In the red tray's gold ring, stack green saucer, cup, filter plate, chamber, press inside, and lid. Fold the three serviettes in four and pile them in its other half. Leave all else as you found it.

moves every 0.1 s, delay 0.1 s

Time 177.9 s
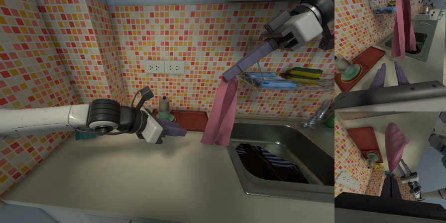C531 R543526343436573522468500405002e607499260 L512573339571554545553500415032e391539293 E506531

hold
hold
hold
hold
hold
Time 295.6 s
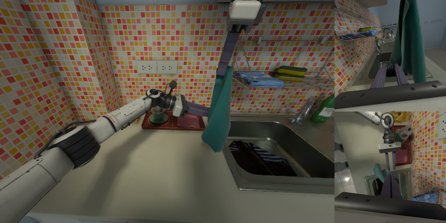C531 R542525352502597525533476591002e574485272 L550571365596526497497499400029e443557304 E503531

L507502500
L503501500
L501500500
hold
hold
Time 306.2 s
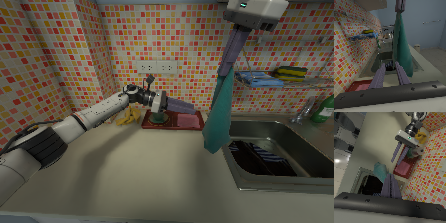C531 R542525349488597522480476595002e581488273 L528566363596526498498499400036e422556303 E503531

L505512497
L506515496500499500500
L506517495
L505515496500499500500
L505513496500499500500
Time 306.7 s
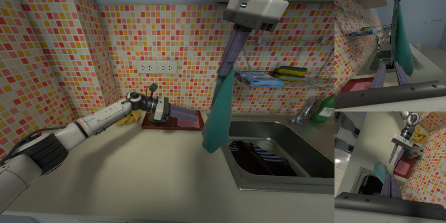C531 R542525349488597522480476595002e581488273 L531574361596526499499499400033e422561302 E503531

L503510498
L502506499500499500500
L501503499
hold
hold
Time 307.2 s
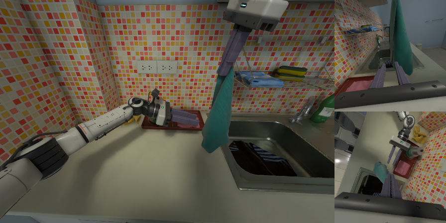C531 R542525349488597522480476595002e581488273 L532577360596526500500499400033e421564301 E503531

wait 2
R500500500500500501500 L499499500
R500500500499500503500 L498499500
R501500500499501505500 L496499500
R501500500499501506500 L494499500
R501499500498501508500 L492498500
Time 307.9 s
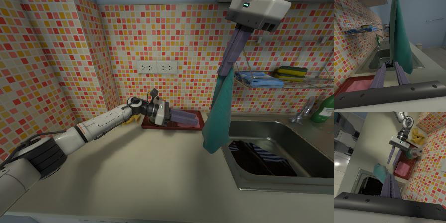C531 R543525349483596521483476596002e583489273 L531577360596526500500499400033e420563301 E503531

R501499500498502510500 L491497500
R501499500498502512500 L489497500
R501499499497502513500 L488497500
R501499500497502513500 L488497499
R501498500497502513500 L488497499
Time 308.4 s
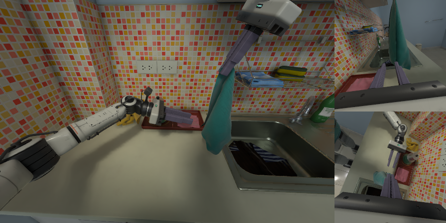C531 R543524349464592518491478597002e590493273 L525576360596526500500500400033e416563300 E503531

R501498500498503513500 L489497499
R501498500498503514500 L491497499500499500500
R501498500498503514500e517509495 L492497499500498500500
R501499500499503513500 L493498499500498500500
R501498499499503513500 L493499499500498500500
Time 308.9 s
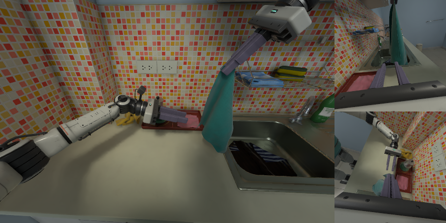C531 R544523349443580517502480598002e599499272 L519574360596526502502499400033e411563298 E503531

R501498499499503513500 L495499498500498500500
R501498500499503513500 L495500498500498500500
R501498500500503514500 L495500498500497500500
R501498500500504514500 L494499499500497500500
R501498500499504513500 L495499498500498500500
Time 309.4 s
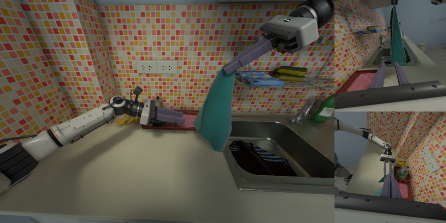C531 R544522349425563521512483598002e610506268 L516574359596527507507500400033e406563296 E503531

R501498500499503512500 L496499498500498500500
R501498501500503511500 L496499499500498500500
R501498500500502509500 L497499499500498500500
R501499500500502507500 L497500499
R501499500500502505500 L498500500500499500500
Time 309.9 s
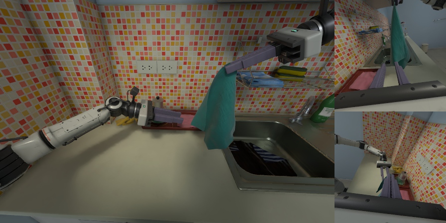C531 R545521349415547524521487597002e617514263 L514573358596527511511500401033e402562294 E503531

R500500500499501503500 L499500500
hold
R500500500
hold
hold
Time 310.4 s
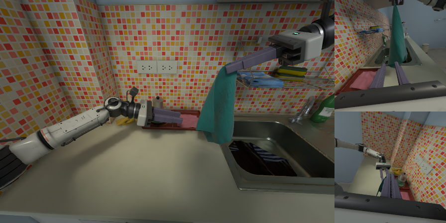C531 R545521349414544525523489597002e619516262 L514573358596527511512500401033e401562293 E503531

hold
hold
hold
hold
hold
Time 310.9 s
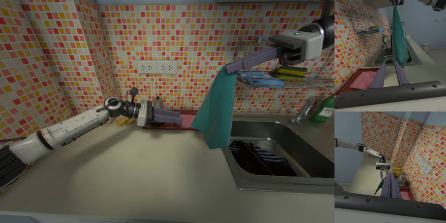C531 R545521349414544525523489597002e619516262 L514573358596527511512500401033e401562293 E503531

hold
hold
hold
hold
hold
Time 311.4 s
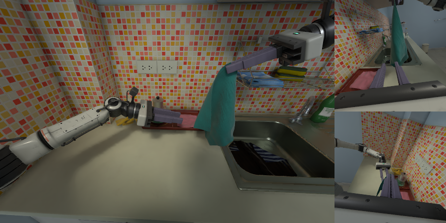C531 R545521349414544525523488597002e619516262 L514573358596527511512500401033e401562293 E503531

hold
hold
hold
hold
hold
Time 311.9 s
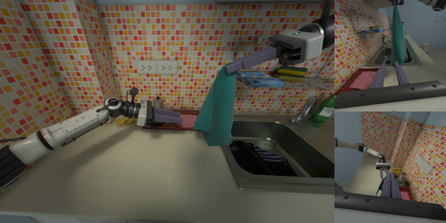C531 R545521349414544525523489597002e619516262 L514573358596527511512500401033e401562293 E503531

hold
hold
hold
hold
hold
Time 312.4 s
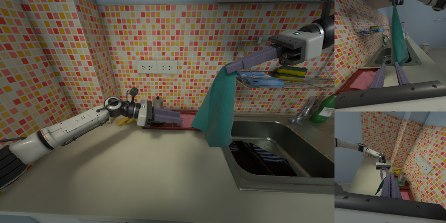C531 R545521349414544525523489597002e619516262 L514573358596527511512500401033e401562293 E503531

hold
hold
hold
hold
hold
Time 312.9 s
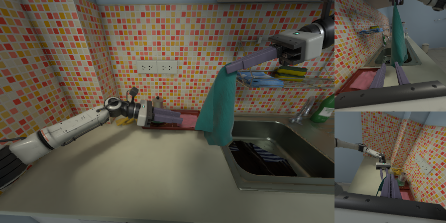C531 R545521349414544525523489597002e619516262 L514573358596527511512500401033e401562293 E503531

hold
hold
hold
hold
hold
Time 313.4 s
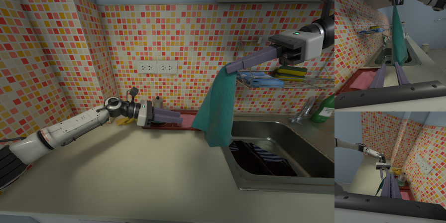C531 R545521349414544525523489597002e619516262 L514573358596527511512500401033e401562293 E503531

hold
hold
hold
hold
hold
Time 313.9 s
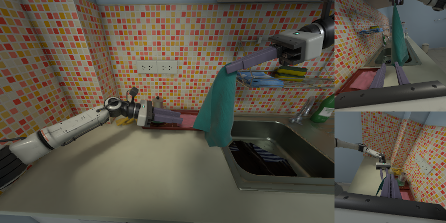C531 R545521349414544525523489597002e619516262 L514573358596527511512500401033e401562293 E503531

hold
hold
hold
hold
hold
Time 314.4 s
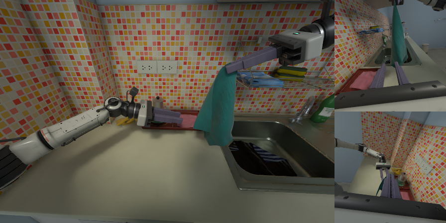C531 R545521349414544525523489597002e619516262 L514573358596527511512500401033e401562293 E503531

hold
hold
hold
hold
hold
